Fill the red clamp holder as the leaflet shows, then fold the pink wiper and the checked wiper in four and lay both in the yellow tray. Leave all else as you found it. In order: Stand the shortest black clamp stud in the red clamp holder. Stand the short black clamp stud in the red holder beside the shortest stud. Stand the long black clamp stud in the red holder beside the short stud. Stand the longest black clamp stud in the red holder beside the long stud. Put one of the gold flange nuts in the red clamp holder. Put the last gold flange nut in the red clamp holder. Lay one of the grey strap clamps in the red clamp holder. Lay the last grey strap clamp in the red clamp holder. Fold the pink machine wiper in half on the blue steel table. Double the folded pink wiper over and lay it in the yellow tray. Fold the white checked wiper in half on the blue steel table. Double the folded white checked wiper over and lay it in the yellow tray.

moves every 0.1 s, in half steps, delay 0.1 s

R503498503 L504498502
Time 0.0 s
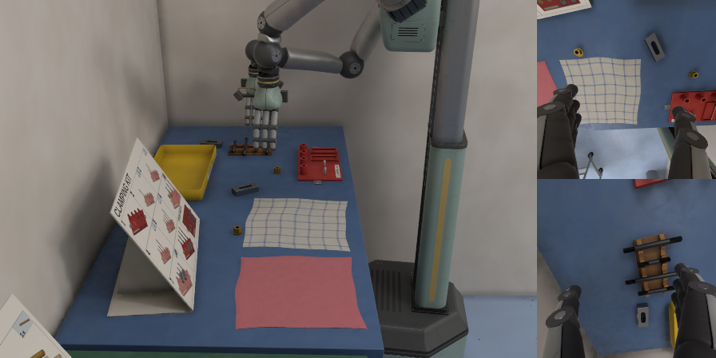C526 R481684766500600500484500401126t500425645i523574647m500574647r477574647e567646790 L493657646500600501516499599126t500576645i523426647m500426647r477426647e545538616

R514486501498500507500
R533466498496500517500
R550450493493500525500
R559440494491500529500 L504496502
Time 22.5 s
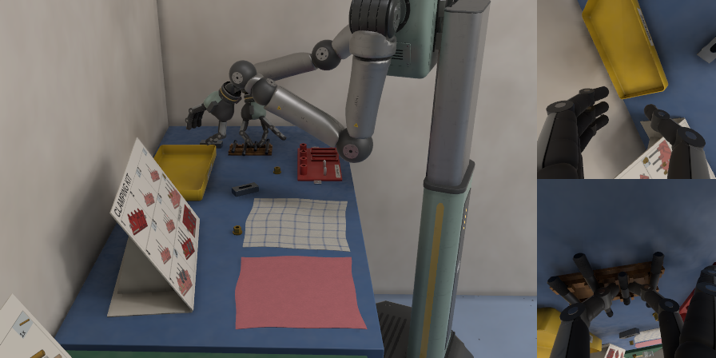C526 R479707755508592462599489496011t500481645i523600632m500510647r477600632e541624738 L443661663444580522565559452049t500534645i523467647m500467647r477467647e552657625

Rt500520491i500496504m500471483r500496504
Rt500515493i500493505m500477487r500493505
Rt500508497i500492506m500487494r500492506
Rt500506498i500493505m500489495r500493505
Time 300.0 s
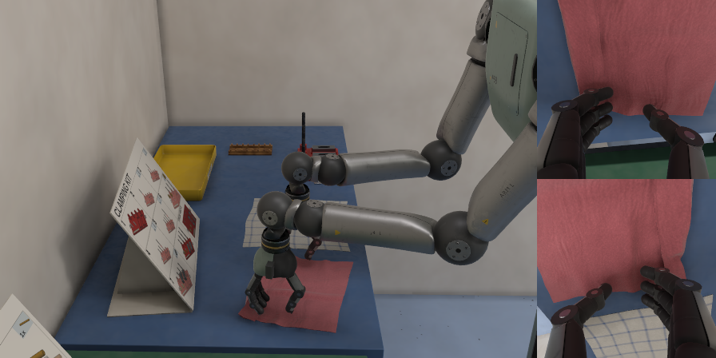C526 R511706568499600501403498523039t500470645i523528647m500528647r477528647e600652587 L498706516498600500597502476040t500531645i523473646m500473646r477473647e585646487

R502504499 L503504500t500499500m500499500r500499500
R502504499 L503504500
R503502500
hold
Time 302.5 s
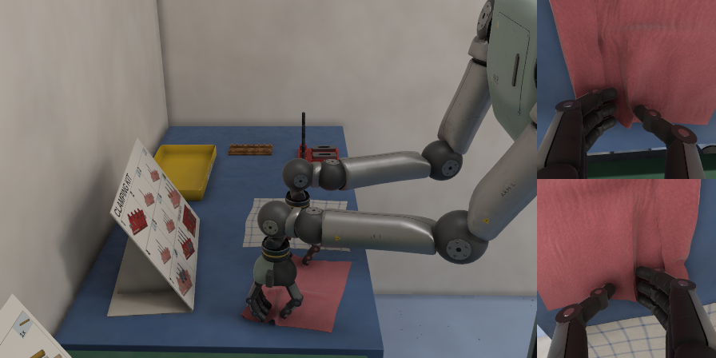C526 R510710568498600500403498523028t500477644i523522647m500523646r477523647e600651586 L497711516497600501597503476022t500519642i523480645m500479645r477480645e585646487

R504508502t500501500i500499500m500499500r500499500 L504508499t500495500i500505500m500505500r500504500
Rt500506499i500497499m500498499r500498499 L506510498t500496500i500504500m500504500r500504500
Rt500511497i500494498m500496498r500495498 L506510498t500496499i500504500m500504500r500504500
R503510500t500512496m500494498r500494498 L506510498499500498500t500496499i500503500
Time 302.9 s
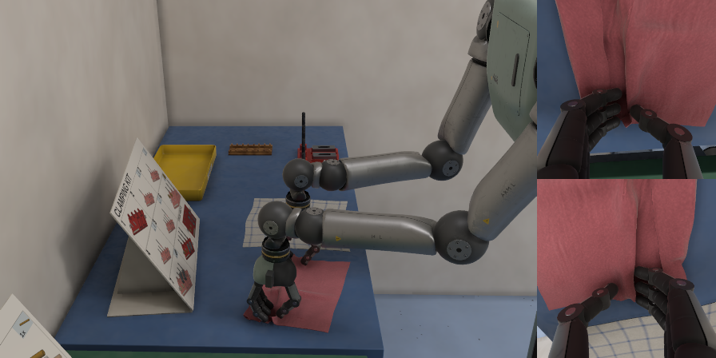C526 R510710568497600500403497523021t500480644i523519646m500519646r477519646e601652587 L497711516496600501597504476011t500513641i523485645m500485645r477485644e585646487

Rt500509497i500495499m500495499 Lt500497500
R504508502t500505499i500497500r500497500 L506510498t500500501i500501501
R504508502t500501501m500499501 Lt500503502i500499501m500500501r500499501
R506510500t500498502i500500501r500500501 L507512496i500498502m500499502r500499502
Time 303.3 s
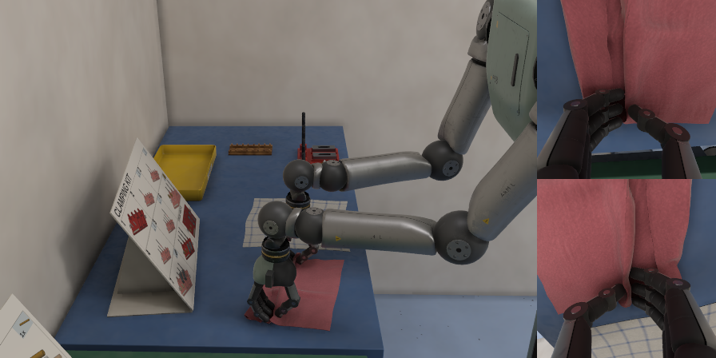C526 R510710568496600501403496523006t500490641i523513644m500514644r477513644e601652587 L497711516496600501597504476006t500511641i523488644m500487644r477488644e585646487

Rt500496502 Lt500505503r500498502
Rt500496502m500502501 L506512498
Rt500497502i500501501m500501501r500501501 Lt500503502i500499501r500499501
R504512502t500501500i500499500m500499500r500499500 L506512498t500499500i500501500m500502500r500502500
Rt500505499i500497500m500497500r500497500 Lt500494498i500504499m500504499r500504499
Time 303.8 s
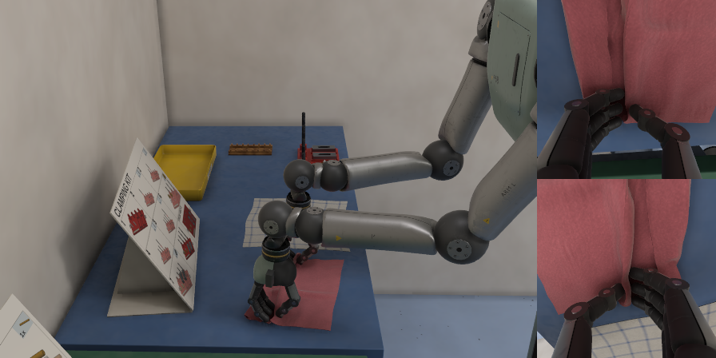C526 R510710568496600501403496523007t500489642i523512645m500514645r477513645e601652587 L497711516496600501597504476007t500512642i523488645m500487645r477487645e585646487

R506512500i500497500m500497500r500497500 Lt500493498m500505499
Rt500505499i500497500m500497500r500497500 Li500504499r500504499
Rt500504499i500497500m500497500r500498500
Rr500498500 Lt500496499i500502500m500504500r500502500
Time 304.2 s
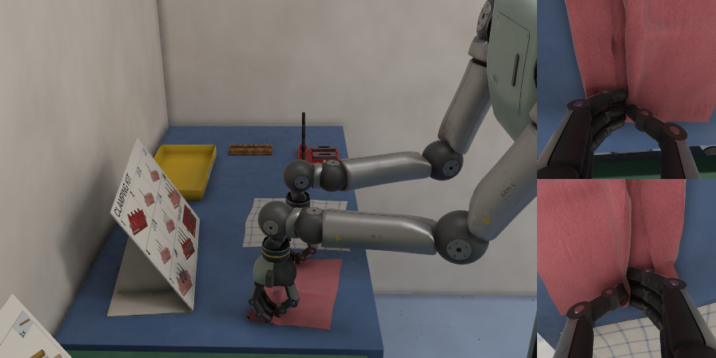C526 R510710568496600501403496523001t500493641i523509644m500512644r477510644e601652587 L497711516496600501597504476001t500508641i523492644m500490644r477492644e585646487

Rt500504499i500498500m500496500r500498500 Li500502500r500502500
Lt500496499
Lt500495498i500502500r500502500
Rt500504498i500499500m500495500r500499500 Lm500504499
Li500502500
Lr500501500
Ri500499500r500499500 Lt500495498
Lm500505500
R506510500t500505498 L506508498r500501500
R506506500i500499500 L506504498
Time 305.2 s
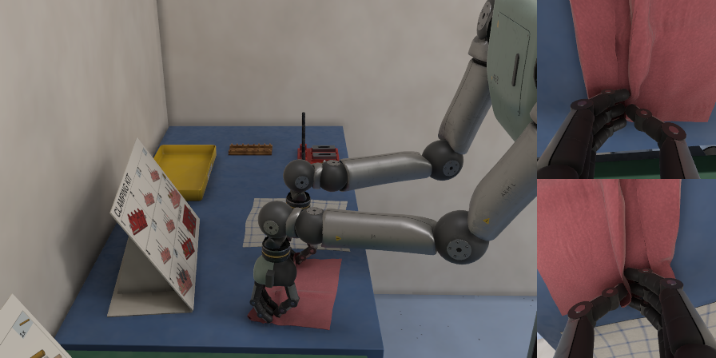C526 R510710568496600501403496523000t500493641i523506644m500511645r477507644e601652587 L497711516496600501597504476000t500508642i523494644m500491645r477494644e585646487

R506502500 L506502498t500495498i500502500m500505499r500501500
R506498500m500495499r500499500 L504498499t500495498r500501500
R506492500i500499500m500494499 L504492499r500501500
R504484502 L503484497t500495498i500502499m500506498r500501500
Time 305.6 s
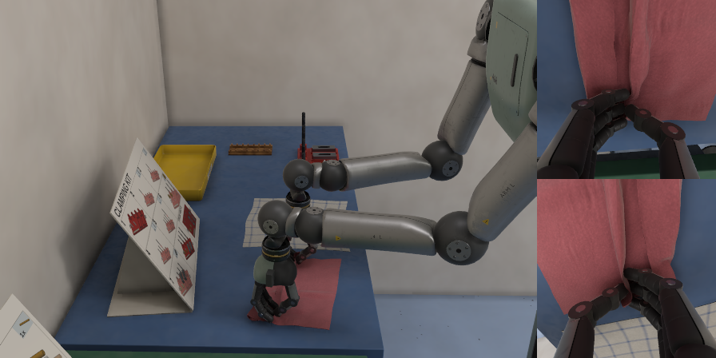C526 R510710568497600501403497523000t500494642i523506644m500512645r477506644e601652587 L497710516497600501597503476000t500506641i523495645m500491646r477495644e585646487

R503484500t500505498r500499500 L503484497r500501500
R503490500i500499500 L503490500t500496499r500501500
Rt500506498 Li500501500
Ri500498500r500499500 Lr500501500
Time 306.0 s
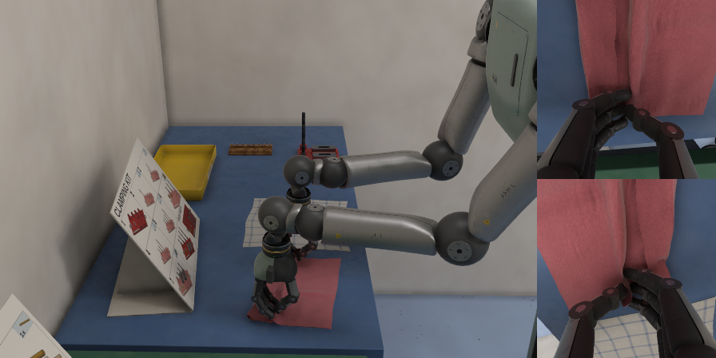C526 R511708568497600501403497523000t500494642i523505644m500511646r477505644e601652587 L498708516497600501597503476000t500505641i523496644m500492646r477496644e586647487

Rm500493498 Lt500496498i500501500m500506498r500501500
R502500499t500506497r500499500 Lt500495498i500502500
Rm500492498r500499500 Lm500507498r500501500
Li500501500
Rt500507497i500498499r500499500 L504498499t500501500i500496501m500503499r500497501
L509496498t500510503i500488502m500495500r500488502
L509496498t500517503i500484502m500491500r500483502
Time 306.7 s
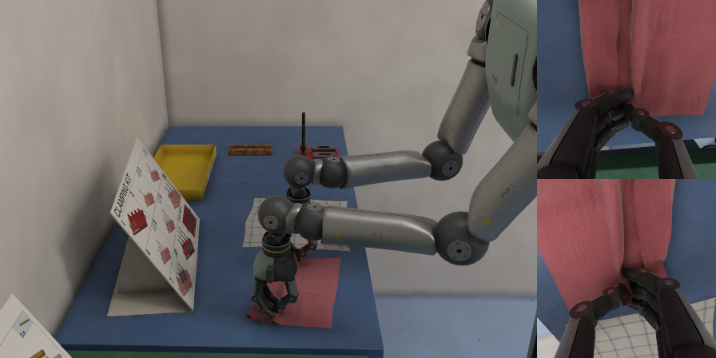C526 R510708568497600501403497523000t500494642i523504645m500512647r477504644e601652587 L498708516497600501597503476000t500504641i523497644m500491647r477497644e586646487

Rr500499500 L509498498t500517503i500485502m500490500r500485502
Rm500491497 L509498498i500490501m500491500r500490501
L509498498
L507498499
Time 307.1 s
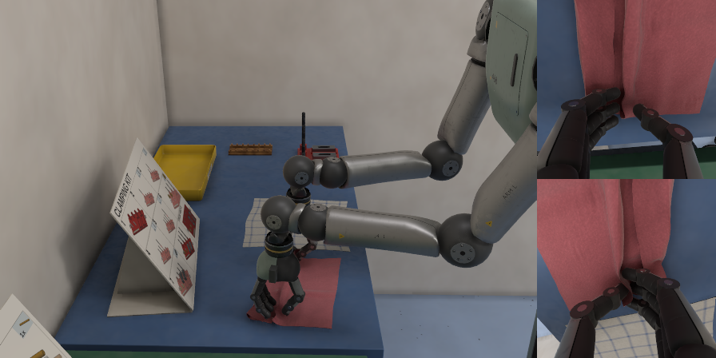C526 R510708568497600501403497523000t500494642i523503644m500512647r477503644e601652587 L499707515497600501597503476020t500520644i523481647m500482646r477481647e587647486

L507500499
hold
hold
hold
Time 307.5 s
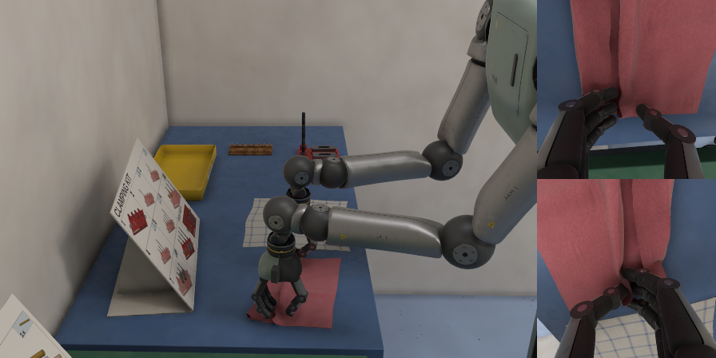C526 R510708568497600501403497523000t500494642i523503644m500512647r477503644e601652587 L500707515497600501597503476026t500523645i523479647m500479646r477479647e588648486

L503500500
L503504500
L502510499
L502510499
L500508500
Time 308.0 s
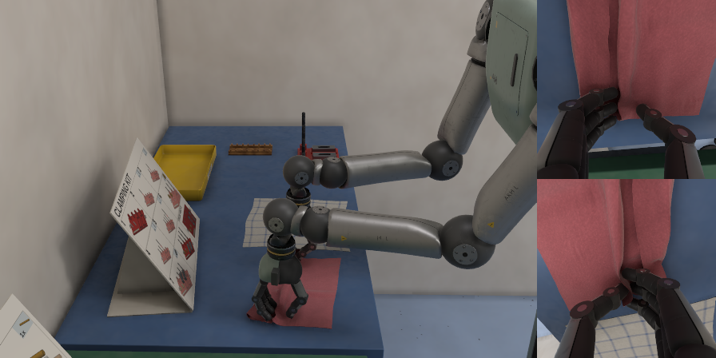C526 R510708568497600501403497523000t500494642i523503644m500512647r477503644e601652587 L500709515497600500597503476026t500523645i523479647m500479646r477479647e588648486

L501508502
L503510500
L503512500
hold
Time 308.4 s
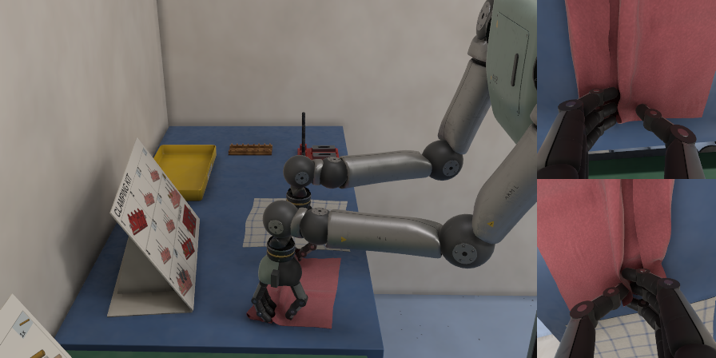C526 R511708568497600501403497523000t500494642i523503644m500512647r477503644e601652587 L500710515497600501597503476025t500522644i523479647m500479646r477479647e588648486

hold
L503510497t500501501
hold
L504508499i500499500
Lt500501502
hold
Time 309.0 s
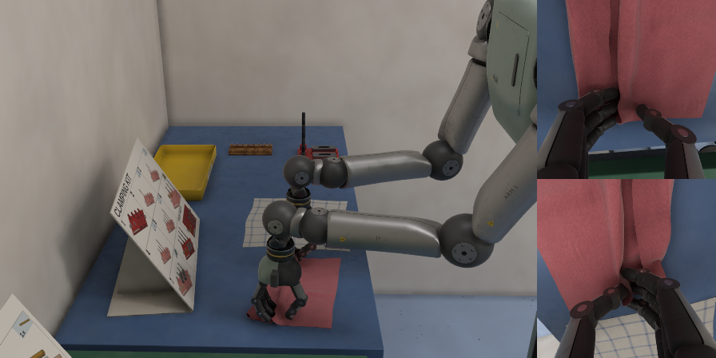C526 R511708568497600501403497523000t500494642i523503644m500512647r477503644e601652587 L500710515497600501597503476025t500522644i523479647m500479646r477479647e587647486

hold
Lt500505501i500497500m500497500r500497500
Li500498500
Lt500506501m500498500r500498500
Lt500506501
L504510499t500508502i500497500m500498500r500497500
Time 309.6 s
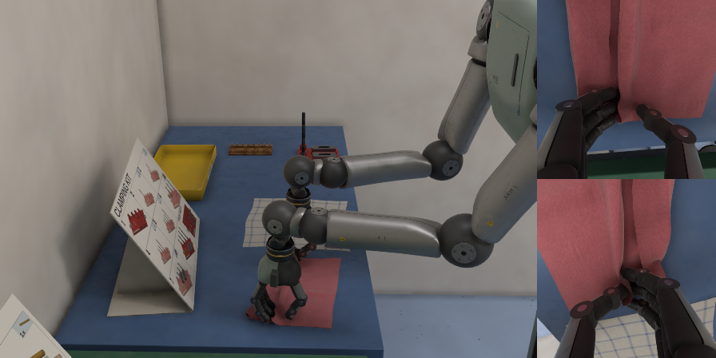C526 R511708568497600501403497523000t500494642i523503644m500512647r477503644e601652587 L500710515497600501597503476028t500523644i523477647m500477646r477477647e587647486

Lt500510502m500497500r500496500
Lt500510502r500496500
Lt500510502r500498500
Lt500511502i500498500m500498500r500498500
